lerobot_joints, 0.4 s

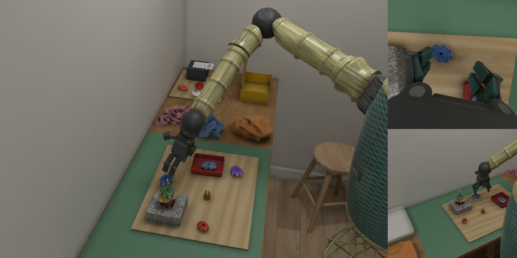R joints 112 52 39 110 69 53 91, 735 -364 84, 29 -14 -95, -44 -90 0, 88. Torso joints 710. Camera 694 936 1112, -2 -83 -55, -100 0 3
{"j1.pos": 112.0, "j2.pos": 52.0, "j3.pos": 39.4, "j4.pos": 110.3, "j5.pos": 69.2, "j6.pos": 52.8, "j7.pos": 91.3, "grip.pos": 79, "t1.pos": 710.2}

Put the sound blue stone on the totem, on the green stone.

{"j1.pos": 110.1, "j2.pos": 47.4, "j3.pos": 41.4, "j4.pos": 105.6, "j5.pos": 72.1, "j6.pos": 53.4, "j7.pos": 94.8, "grip.pos": 79, "t1.pos": 710.3}
